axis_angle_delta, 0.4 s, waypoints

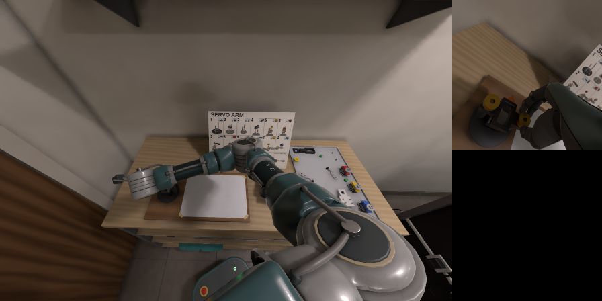R 504 21 121, 0 1 -100, 82 -57 0, 16, tips 9 32 123, 24 62 125, 7 64 125, -10 41 58, -22 41 53. Base. Head -29 50. Camera 122 -38 703, 56 -31 -77, -49 -87 0

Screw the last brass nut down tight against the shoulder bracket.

position: 0.0 -0.1 0.1; rotation: -0.48 0.38 0.79 0.4; gripper: 0.2; thumb: 0.4 0.8 -0.2; index: -0.1 -0.4 -0.1; middle: -0.1 -0.4 -0.1; ring: 0.0 0.0 -0.1; little: 0.0 0.0 -0.1
base: 0.0 0.0 0.0
head: 0.1 0.0
